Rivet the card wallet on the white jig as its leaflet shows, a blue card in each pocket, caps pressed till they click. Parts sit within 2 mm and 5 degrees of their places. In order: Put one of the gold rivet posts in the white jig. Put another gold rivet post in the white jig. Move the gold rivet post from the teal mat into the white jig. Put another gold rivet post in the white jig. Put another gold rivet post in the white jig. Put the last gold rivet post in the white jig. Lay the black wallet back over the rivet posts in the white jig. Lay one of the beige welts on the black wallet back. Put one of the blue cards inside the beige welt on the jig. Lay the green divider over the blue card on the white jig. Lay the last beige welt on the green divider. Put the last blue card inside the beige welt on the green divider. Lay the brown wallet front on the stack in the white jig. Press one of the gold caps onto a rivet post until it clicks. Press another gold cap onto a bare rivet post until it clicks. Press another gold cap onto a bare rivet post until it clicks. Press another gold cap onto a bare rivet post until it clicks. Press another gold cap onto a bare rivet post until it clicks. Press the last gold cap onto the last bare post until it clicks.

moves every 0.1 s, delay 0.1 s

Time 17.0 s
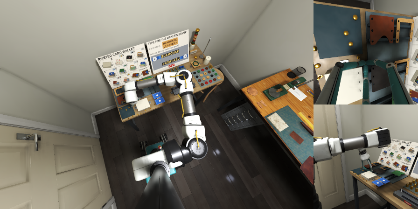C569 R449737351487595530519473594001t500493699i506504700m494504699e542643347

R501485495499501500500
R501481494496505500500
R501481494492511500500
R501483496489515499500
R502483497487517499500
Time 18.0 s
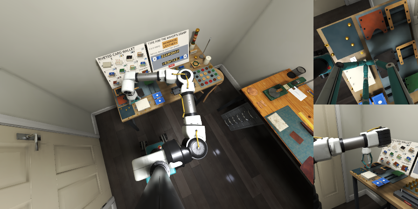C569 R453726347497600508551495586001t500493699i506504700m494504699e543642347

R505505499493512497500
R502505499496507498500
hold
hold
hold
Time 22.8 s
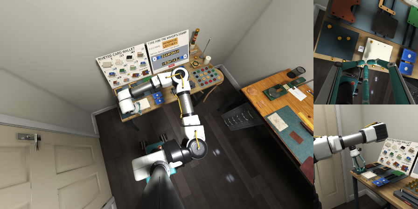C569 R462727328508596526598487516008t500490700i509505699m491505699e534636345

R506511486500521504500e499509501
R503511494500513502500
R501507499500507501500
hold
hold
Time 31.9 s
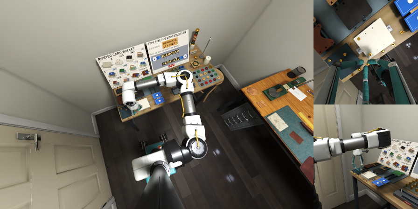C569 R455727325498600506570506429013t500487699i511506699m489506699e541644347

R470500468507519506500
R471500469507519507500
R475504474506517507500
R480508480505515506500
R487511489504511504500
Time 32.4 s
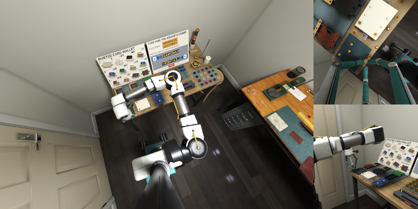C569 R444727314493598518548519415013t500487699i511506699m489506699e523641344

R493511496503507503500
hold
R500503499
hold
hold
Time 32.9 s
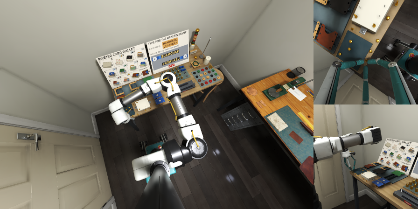C569 R439731311490597524536526410013t500487699i511506699m489506699e518643342

hold
R499503500t500502499i498499499m502499499
R498508501t500507498i492495497m509495497
R498512502t500501500i498499500m502499500
R498514502t500505498i493496497m508496497
R498511502t500498502i503502502m497502502
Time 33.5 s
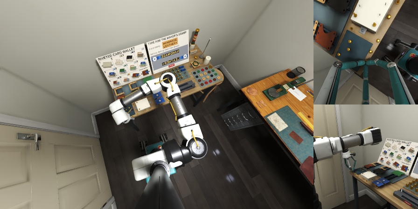C569 R439734312490597524536526410002t500491698i506503698m494503698e518644342

R498508501t500499501
R498504500
hold
hold
hold
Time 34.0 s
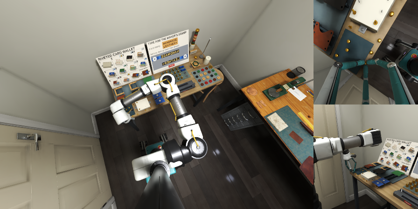C569 R439737312490597524536526410007t500490699i509505700m492505700e518647342

R500499499t500505500i496497500m505497500
hold
Rt500505500i495497500m505497500
Rt500502499i496498498m504498498
Rt500504498i494497497m506497497
hold
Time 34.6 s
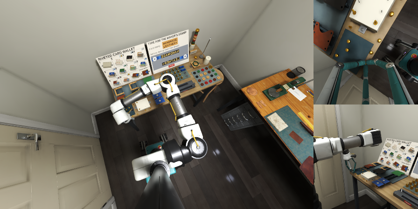C569 R439737312490597524536526410002t500492700i507504700m494503700e518647343

hold
hold
R500493497
R501485496
R505473496498500499500
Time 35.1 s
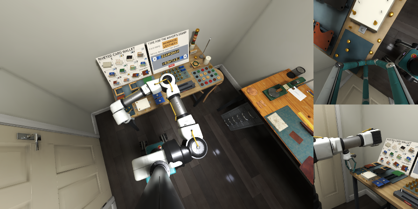C569 R439737312490597524536526410002t500493699i507504700m494503700e518646342

R512467500497500498500
R525473514494500497500
R537485528491500496500e555497513
R545494538490500496500
R546498541490500496500
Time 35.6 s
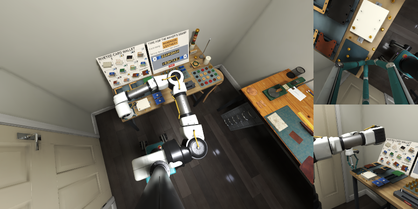C569 R449727317493599516537517409002t500493699i507504700m494503700e529642345

R542499537491500496500
R537499532491500496500
R529500526493500496500
R523501521495500497500
R515504514497500497500
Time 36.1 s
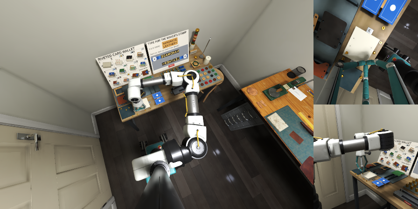C569 R465726331498600502537503407001t500493699i507504700m494503700e552645347

R508506507498500498500
R503505502
hold
hold
hold
hold
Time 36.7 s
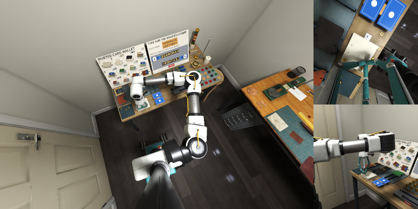C569 R469729334500600500537500407001t500493699i507504700m494503700e556647347

R499500498
R499501498
hold
R499501499
R499501499
R499501499
R499501499
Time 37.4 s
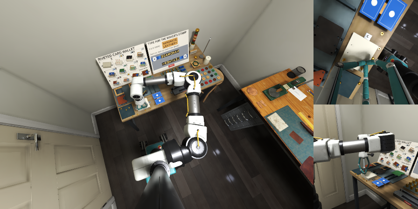C569 R469729334500600500537500407001t500493699i507504700m494503700e556647347

R500502499
R500503499t500503499i494498498m505496497
R500503499
R499503499
hold
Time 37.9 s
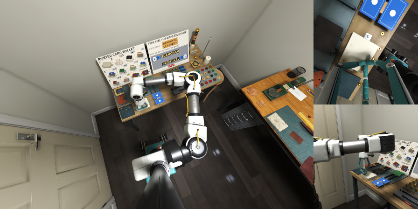C569 R469731334500600500537500407002t500493699i506504700m494503699e556648347

hold
hold
Rt500502499i496497498m504498498
Rt500501500i499499500m501499500
Rt500499500i501500500m499500500
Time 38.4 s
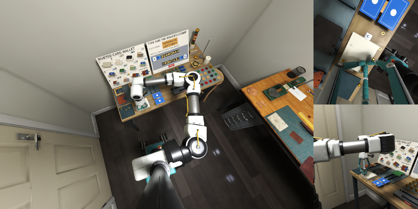C569 R469731334500600500537500407002t500493699i506504700m494503699e556648347

Rt500499500i501501500m499501500
Rt500498500i502501500m498501500
Rt500497500i502502500m498501500
Rt500496500i503502500m497502500
hold
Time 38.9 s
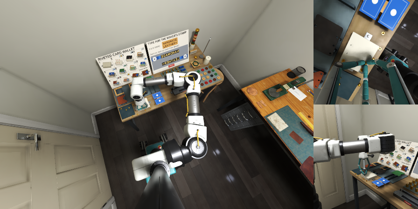C569 R469731334500600500537500407006t500491699i508505700m492504699e556648347

Rm498502500
hold
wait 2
R500497498
R500494498
R500490499
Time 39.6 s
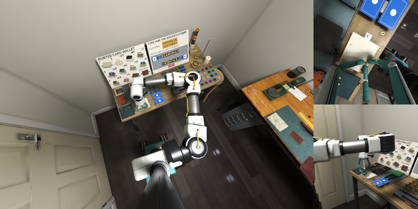C569 R469731334500600500537500407013t500487699i511507700m489506700e556648347

R498488500500501501500
R493489503499506502500
R488492506498511504500
R483495510497515505500
R481498512497518505500
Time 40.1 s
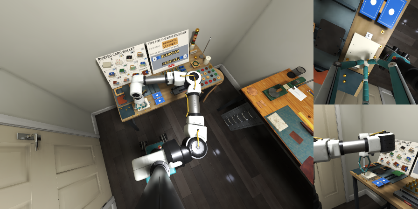C569 R466727335497600498529499404013t500487699i511507700m489506700e556647347

R480499512496519506500
R479499512496519506500e498505500
R479499512496519506500
R479499513495519506500
R479500513495519505500
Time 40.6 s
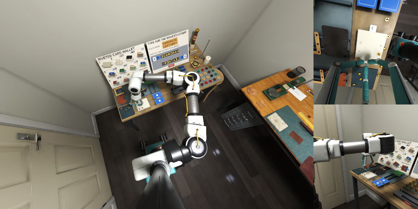C569 R457727341488599494501495400013t500487699i511507700m489506700e554649347

R480500512494518505500
R482505509494518505500
R485510506495517505500
R489511503496513504500
R494510500498508503500
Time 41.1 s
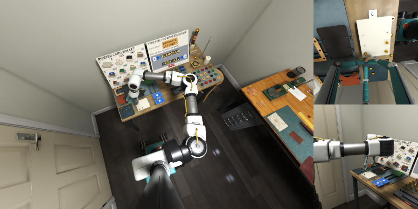C569 R448729346478597490475485404013t500487699i511507700m489506700e553654347

R497505499
hold
R499500499500500500500
hold
hold
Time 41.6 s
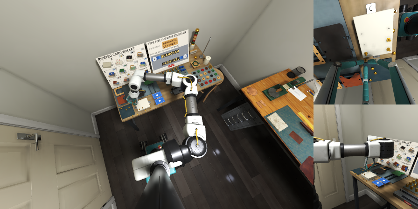C569 R447732346476597490471483406013t500487699i511507700m489506700e553656347

R498503498t500502500i498498500m502499500
R497507497t500504499i494496498m506497498
R496512497t500502500i499499500m502499500
R495513497
R496511498
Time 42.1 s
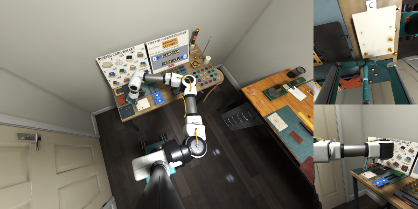C569 R446734346476597490471483406005t500490699i507504699m493504698e552658347

R497508498
hold
hold
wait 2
Rt500505500i495497500m504498500
hold
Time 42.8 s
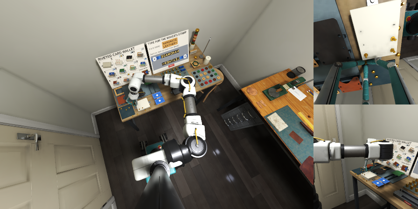C569 R445738345476597490471483406008t500490699i509505700m491505699e551659347

Rt500505500i495497500m504498500
Rt500502499i497498498m503498498
Rt500504498i494496497m506497497
hold
Rm505497498
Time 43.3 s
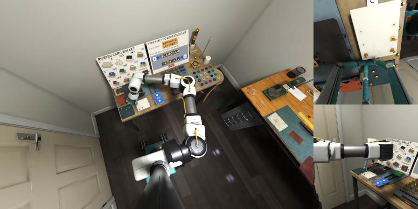C569 R445738345476597490471483406002t500493700i507504700m493504700e551659347

hold
hold
R501493500
R503485501500500499500
R507473502502500496500
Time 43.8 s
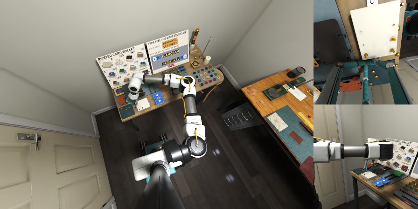C569 R446737345476597490471483406002t500493699i506504700m494504699e551659347

R512467503503500493500
R520472505505500489500
R528484506506500486500
R530494507506500486500
R527499506505500488500
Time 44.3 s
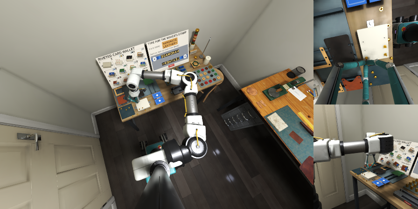C569 R453727348487599495470491405002t500493699i506504700m494504699e551650347

R518503504503500491500
R510506501502500494500
hold
hold
R500500499
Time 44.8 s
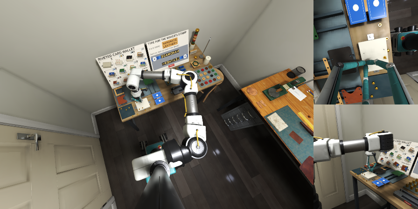C569 R462729350500600500469499405002t500493699i506504700m494504699e551647347

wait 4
R500500499
R500501499
hold
R499501499
R499501499
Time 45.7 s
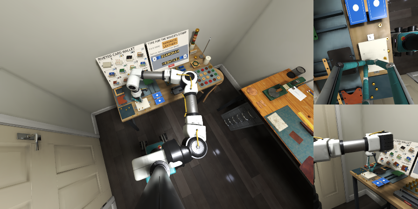C569 R462729350500600500469500405002t500493699i506504700m494504699e550648347

R499502499
R500502499
R500502499
R500503499
R499503499
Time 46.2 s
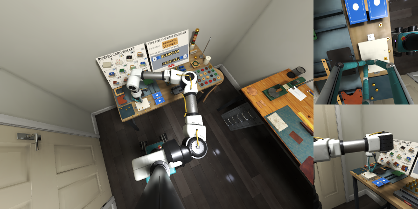C569 R462730350500600500469500405002t500493699i506504700m494504699e550648347

R499503499
hold
hold
hold
Rt500503499i495498498m503498499
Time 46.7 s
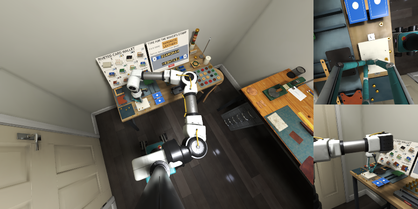C569 R462732350500600500469500405002t500493699i506504700m494504699e550649347

Rt500501500i498499500m501499500
Rt500499500i501500500m499500500
Rt500499500i501500500m499501500
Rt500498500i502501500m498501500
Rt500497500i502501500m498502500
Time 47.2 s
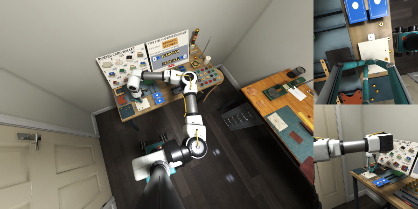C569 R462732350500600500469500405004t500492699i507504700m493504699e550649347

Rt500496500i504502500m497502500
hold
Rt500498500
hold
hold
hold
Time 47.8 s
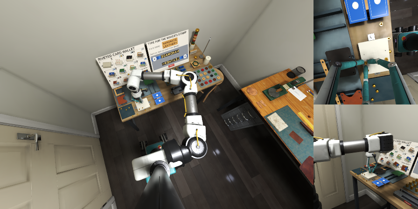C569 R462732350500600500469500405013t500487699i512506700m489506699e550649347

R499496499
R499494498i500500499
R499490498
R501488497
R507489493502502501500e510489499
R515491487505503502500e520490499
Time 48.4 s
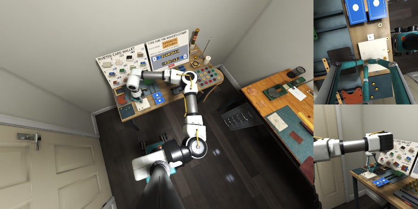C569 R462729350500600500469500405013t500487699i511506699m489506699e551648347

R525494478508506504500e531489497
R534497471510507505500e540491495
R540498467512509506500e545492493
R541499465512509506500e543494492
R538500468511508506500e537495491
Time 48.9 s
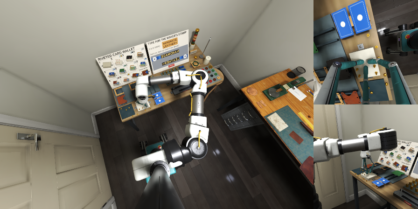C569 R475727341493599515459511409013t500487699i512506699m489506699e564642346

R533501472509507505500
R525506479507506505500
R516510487506505504500
R507512494504503502500
R502510498503502501500
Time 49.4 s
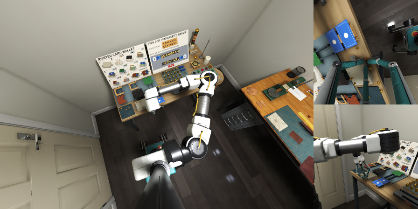C569 R486730333487595528449518416013t500487699i512506699m489506699e576642343

hold
hold
R499500499
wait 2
R499503500t500502500i498499500m502499500
R499507502t500503499i496498499m504497499
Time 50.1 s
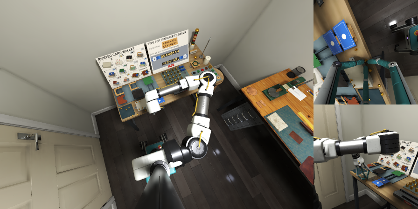C569 R486732333487595530448519417013t500487699i512506699m489506699e576644343

R498511503t500508497i490494496m510494496
R498513504t500501500i499500500m501499500
R498511503t500504499i496498499m505497498
R498508501t500497502i503502502m496503502
hold
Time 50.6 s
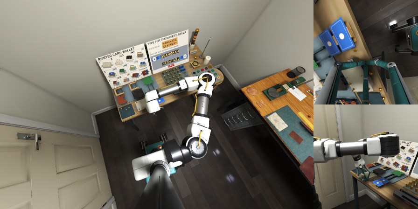C569 R486737334487595530448519417002t500492698i507504698m494503698e575647343

Rm495503502
Rm498501501
R500499499
hold
Rt500503500i498499501m503498500
Rt500506500i496498501m505497500
R499499499i496498500m505497500
